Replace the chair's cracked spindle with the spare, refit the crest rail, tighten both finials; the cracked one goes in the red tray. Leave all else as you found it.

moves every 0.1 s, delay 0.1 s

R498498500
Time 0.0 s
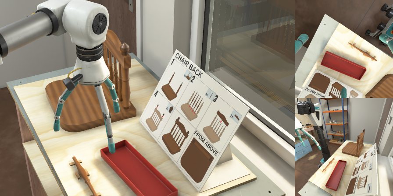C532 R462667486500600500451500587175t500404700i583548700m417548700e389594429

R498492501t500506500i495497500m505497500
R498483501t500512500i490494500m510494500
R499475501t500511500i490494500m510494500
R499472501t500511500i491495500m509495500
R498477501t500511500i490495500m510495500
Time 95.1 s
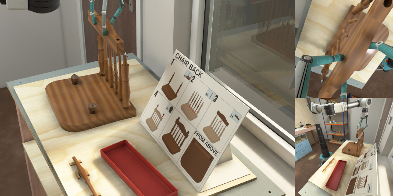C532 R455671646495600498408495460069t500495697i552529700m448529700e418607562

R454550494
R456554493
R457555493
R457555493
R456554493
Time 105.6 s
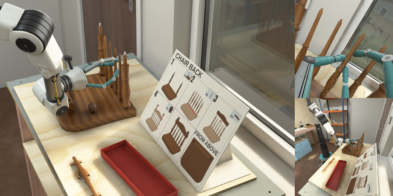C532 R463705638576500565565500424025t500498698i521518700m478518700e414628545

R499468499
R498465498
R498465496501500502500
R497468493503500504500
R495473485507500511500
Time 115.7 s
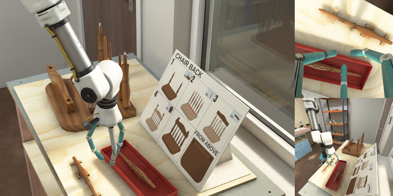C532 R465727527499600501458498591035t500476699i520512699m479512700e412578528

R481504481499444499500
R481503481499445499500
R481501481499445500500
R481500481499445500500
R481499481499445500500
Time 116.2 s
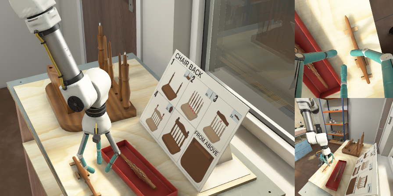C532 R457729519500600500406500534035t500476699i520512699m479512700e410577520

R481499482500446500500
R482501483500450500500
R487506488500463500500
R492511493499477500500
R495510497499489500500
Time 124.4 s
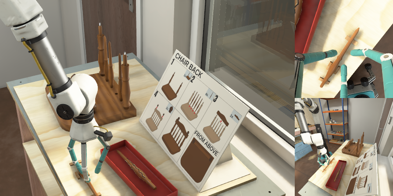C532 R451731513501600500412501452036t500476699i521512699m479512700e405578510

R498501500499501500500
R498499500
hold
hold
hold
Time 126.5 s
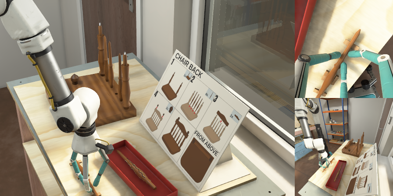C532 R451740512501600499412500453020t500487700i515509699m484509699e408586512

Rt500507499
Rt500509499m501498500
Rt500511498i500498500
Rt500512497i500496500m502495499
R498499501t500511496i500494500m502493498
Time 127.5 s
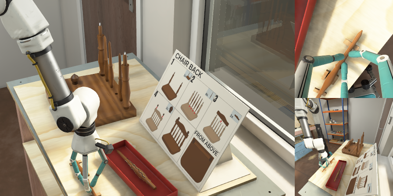C532 R451740512501600499412500453016t500495699i516510701m485510700e408586512

R499479502
R499471505501498499500
R498470511503495497500t500491503i499505499m499504501
R498471524506489492500t500490504
R497477529507487491500i500504500m499505501
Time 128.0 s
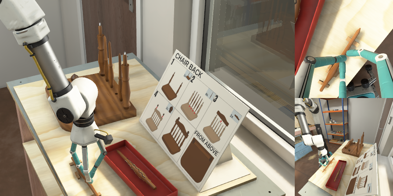C532 R451732514503600501413503450010t500497698i515507699m486506699e406579511

R498485523505490493500
hold
hold
hold
hold
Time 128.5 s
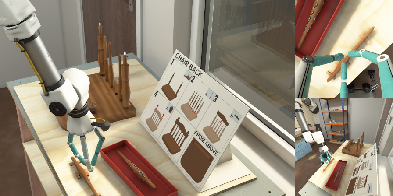C532 R451728522510599507420512442015t500494700i515509700m485509699e402575506

Rt500491499i506503500m494503500
hold
Rt500489500
Rt500489501
hold
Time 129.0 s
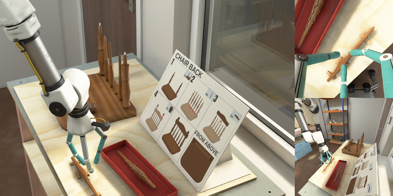C532 R451728521510599507419512442033t500480699i521512700m479512699e402575506

hold
hold
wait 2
R498489500
R497481499
R497482494498502501500
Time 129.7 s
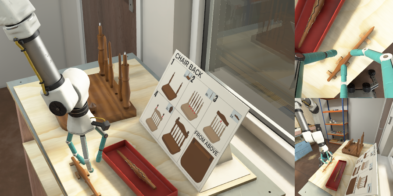C532 R451725521510599507419512442035t500476700i521512700m479512699e401573505

R497491489497505503500
R499508483495508506500
R501522479495510508500
R501528482495508507500
R500526489497505505500
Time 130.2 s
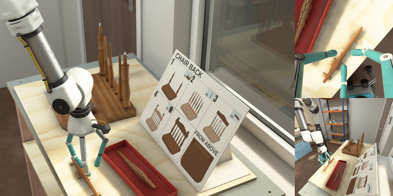C532 R451728515503600501414504449035t500476700i521512700m479512699e403573509

R499517495498503502500
hold
hold
hold
hold
hold
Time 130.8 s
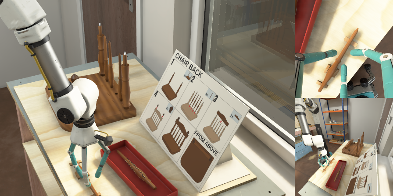C532 R451734513501600499412500452035t500476700i521512700m479512699e406580512

R498507501
R498514500
R499519501
R501518501
R500512502
R499506501
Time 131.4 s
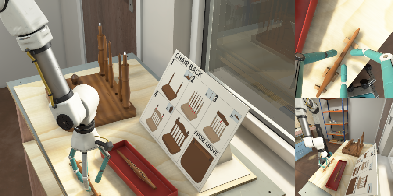C532 R451739513500600499412500452035t500476700i521512700m479512699e408584512

hold
hold
hold
Rt500511500i494497500m505497500
Rt500510501
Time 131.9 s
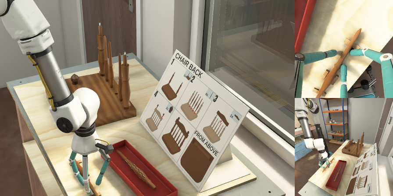C532 R451741513501600499412500452035t500476700i521512700m479512699e408586513

Rt500510500
Rt500509500
Rt500509499
Rt500513498m501498500
Rt500515496i500497499m502497499
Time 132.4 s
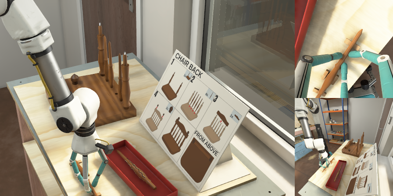C532 R451741513501600499412500452019t500491701i515511700m484511700e408586513

Rt500517495i500494499m503494499
Rt500516493i500490498m503491498
Rt500514494i500486498m504487498
Rt500512494i499482497m505485497
hold
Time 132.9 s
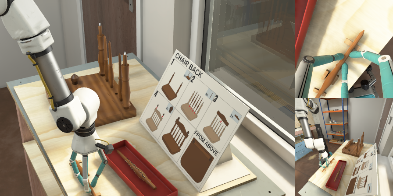C532 R451741513501600499412500452018t500493700i516512700m484511700e408586513

hold
hold
R499488501
R499478502500499500500
R499471505501497499500
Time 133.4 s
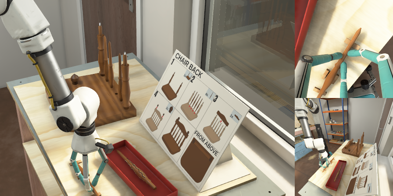C532 R451740513501600499412500452017t500489701i516507699m485508700e408586513

R498469511503495497500
R498471524506489493500
R498473536508484488500
R498474546510480485500
R497475550510478483500
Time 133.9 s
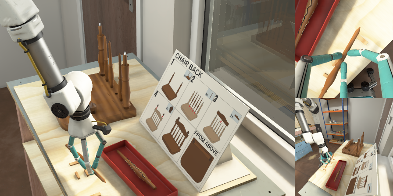C532 R451728521509599506420511441017t500489701i517506699m486508700e403576508

R497474552509477481500
R498474552509477480500
R498472553508477479500
R499471553507478478500
R498469553506479478500
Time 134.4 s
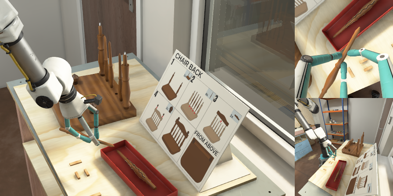C532 R452718543531592524449537422017t500489701i517506699m486508700e394573496

R498468554505479477500
R499465553504480476500
R499464554504480475500
R499463554503481474500
R498463554502482474500e505509502
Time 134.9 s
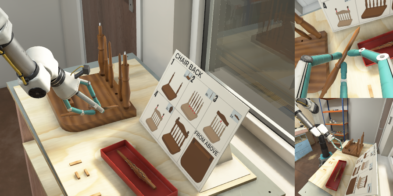C532 R454702568551575542493553415017t500489701i517506699m486508700e389576490

R498466554501484473500e512510509
R499470555500485473500e518515516
R499476555500486472500e524520522
R499482555499487471500e529525529
R499489554498488470500e533530536
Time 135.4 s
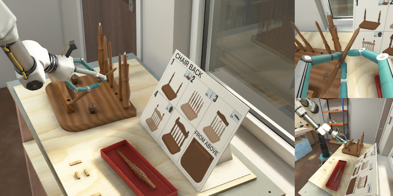C532 R455690590566552554531547417017t500489701i517506699m486508700e397581497

R500495555498489470500e535537544
R500502554497491470500e537539554
R500507555497492470500e537542565
R499512554496493469500
R499514554496495469500
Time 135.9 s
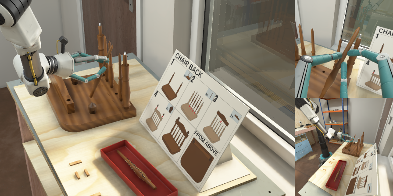C532 R457688611574528562556527422017t500489701i517506699m486508700e409593513

R500516552496496470500
R502515550497498473500
R505513542498499479500
R510511534498500486500e501532537
R514509525
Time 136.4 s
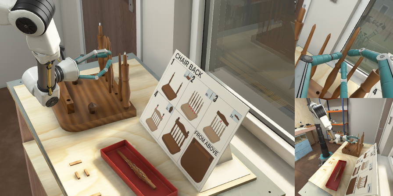C532 R459693631576502565565500424017t500489701i517506699m486508700e417612540

R516508519
R512505512
R506502507500500500500
hold
hold
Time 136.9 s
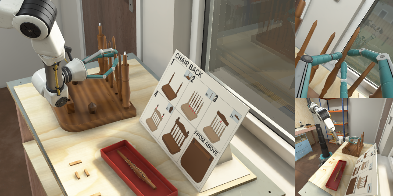C532 R464696638576500565565497424017t500489701i517506699m486508700e416618547

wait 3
R499498498
R499498497
hold
R498498498
hold
hold
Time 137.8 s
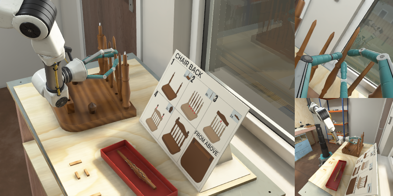C532 R464696638576500565565497424017t500489701i517506699m486508700e417618547

hold
R498500497502500502500
R498501495504500503500
R497502494505500505500
R497502495505500505500
R498502496
hold
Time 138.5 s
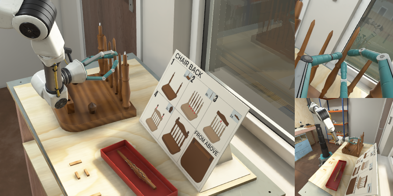C532 R464697636576500565565503424017t500489701i517506699m486508700e416618547

hold
hold
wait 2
R498500499500499500500
R498502500
R498503499
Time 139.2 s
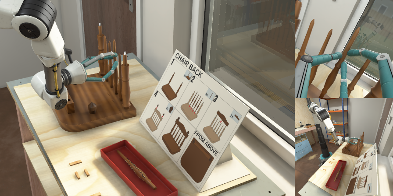C532 R464698636576501565565506424017t500489701i517506699m486508700e416618547

R498503500
R499503499
R499503500
R499504499
R498505500
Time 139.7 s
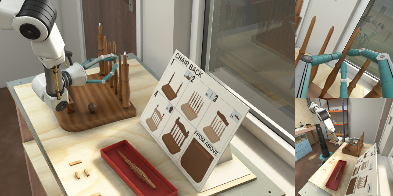C532 R464700636576501565565505424017t500489701i517506699m486508700e416619548

R498505499
R498505499
R499505499
R499505499
R499505500
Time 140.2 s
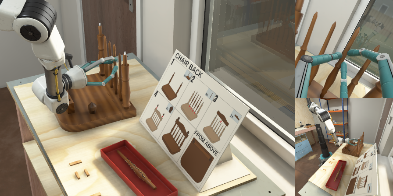C532 R463703636576501565565506424017t500489701i517506699m486508700e416621549

R498505500
R498505500
R499504499
hold
hold
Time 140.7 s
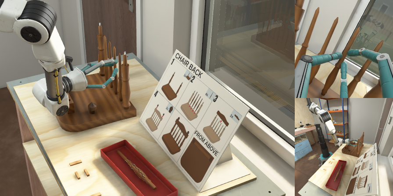C532 R463706636576501565565505424017t500489701i517506699m486508700e415623551

hold
hold
Rt500491499i511507500m488507500
Rt500494497i510506499m490506499
Rt500494497i510506499m490506499
Rt500488500i510508500m488507500
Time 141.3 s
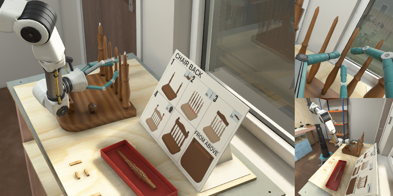C532 R463706636576501565565506424037t500483698i526512698m476514699e415623551

Rt500487502i506506501m492505501
Rt500491502i502504501m496502501
Rt500498501
Rm501499500
Rm501500500
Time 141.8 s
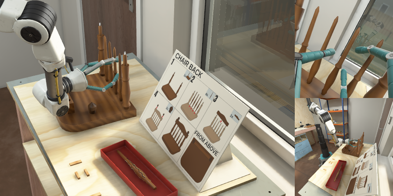C532 R464706636576501565565506424055t500471700i531518699m468518700e415623551

hold
hold
R490498492t500495500i498500500m501499500
R482498485500500501500t500489500i503502500m496502500
R476498483501500505500t500485500i509505500m491505500
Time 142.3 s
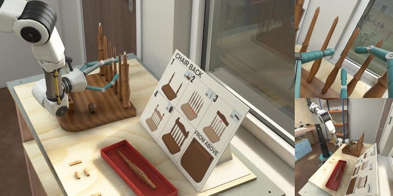C532 R462706635576501565565506424056t500468700i531518699m469518700e415623551

R475497486502500510500t500489500i509505500
R476497494503501518500m495503500
R477497499503502525500
R478496503504504530500
R477496505504505532500
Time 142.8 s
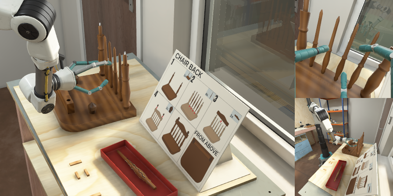C532 R452707631575518564559525423079t500454700i540523699m460523700e416616543

R477497506504506533500
R478496507503507533500
R478496507503509532500
R478496507502511532500
R478497507502512531500
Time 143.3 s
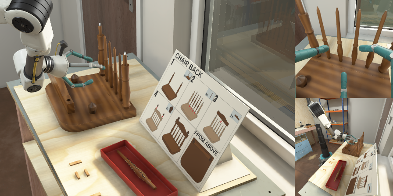C532 R444708633567545558536549420079t500454700i540523699m460523700e416608536

R478497507501513531500
R479497507501515530500
R479497507500516530500
R479497507499518529500
R479498508498519528500
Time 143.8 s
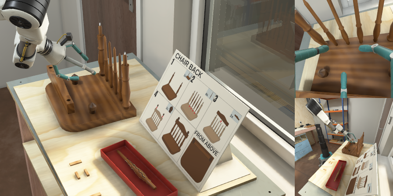C532 R435709636553571547495557418079t500454700i540523699m460523700e416604532

R479498508496520528500
R479499508495520527500
R479499508494521526500
R479500507493522525500
R479500507492523524500
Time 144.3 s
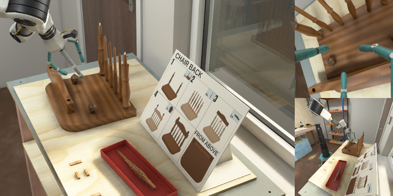C532 R426711638531591528449541425079t500454700i540523699m460523700e417604537

R480500507491524523500
R479500508489524522500e504504530
R479500508488525521500e503504534
R480500508487524519500e503502536
R481501507487523518500e501505535
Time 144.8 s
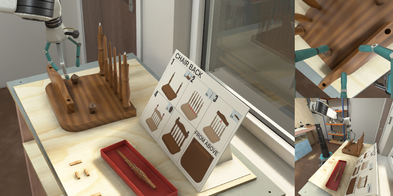C532 R417712640509599510420514442079t500454700i540523699m460523700e418606546

R485504506489518513500e500506529
R488508503492513509500e500505522
R492508501e500503513
Re500501506
hold
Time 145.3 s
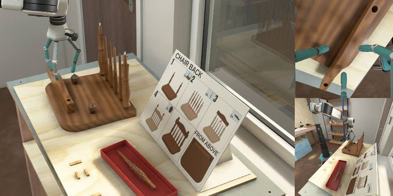C532 R412715641495600498409494460079t500454700i540523699m460523700e418607557

hold
hold
hold
Rt500515500i519511499m481511499
hold
Rt500515500i516510499m483510499
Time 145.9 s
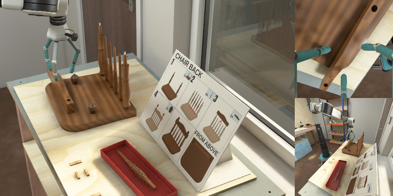C532 R412715641495600498409494460090t500464700i551529699m449529700e418607558

Rt500513499i509505500m490506500
Rt500510500i507504501m492504501
Ri506503501m494503501
Ri504502500m497502500
Ri502501500
hold
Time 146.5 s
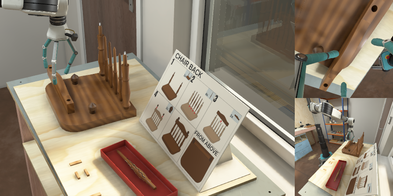C532 R412715641495600498409494460105t500480700i568539699m432539699e418607558

hold
R500508499
R501517500500501500500
R501525500
R502527500
R501526500
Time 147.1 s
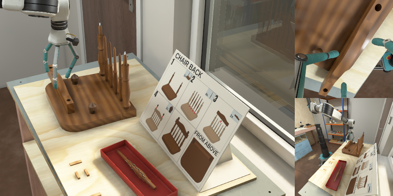C532 R412721641494600497408494461105t500480700i568539699m432539699e418609559

R501524500
R500516500
hold
hold
hold
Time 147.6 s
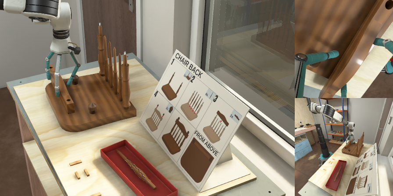C532 R413729642494600497408494461105t500480700i568539699m432539699e418612562

hold
Rt500517496i486492501m513492501
Rt500519495
Rt500518494i488493500m512493500
Rt500515495i490494499m510494499
Rt500515495i489492499m511493499
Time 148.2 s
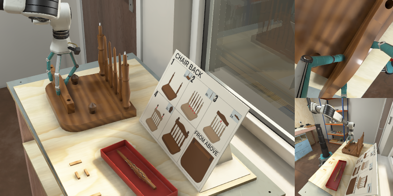C532 R413729642495600497408494461075t500497696i555533700m444533700e418612562

Rt500515494i489489499m512490499
R498498499t500514494i490485499m512485499
Ri490481499m511481499
Ri491478499m509478499
hold
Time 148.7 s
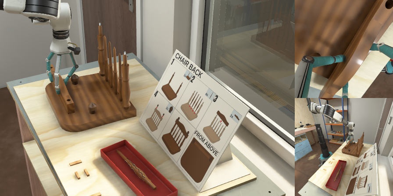C532 R413729642495600498408494461066t500498696i550531699m451532699e418612562

hold
hold
R500488500
R503477500
R514463501
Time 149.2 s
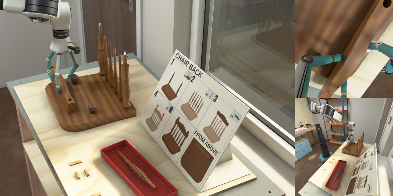C532 R413727642495600497408494461066t500495697i550528699m451528699e418612562

R526454501
R537448502
R542444503
R542442503
R540440502
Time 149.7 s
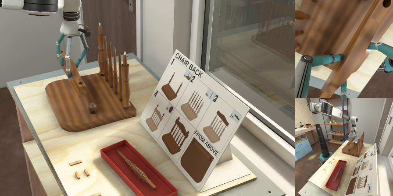C532 R426709643495600498408494461066t500495697i550528699m451528699e419607557

R538438503
R536436503
R534435503e501487509
R534436503e500487511
R537440503e500487517
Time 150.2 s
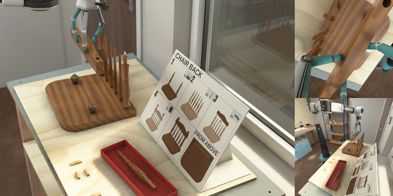C532 R442684644494600498408494461066t500495697i550527699m451528699e419602557

R541446503
R547456502
R550468501500500500500
R540484500
R526497500
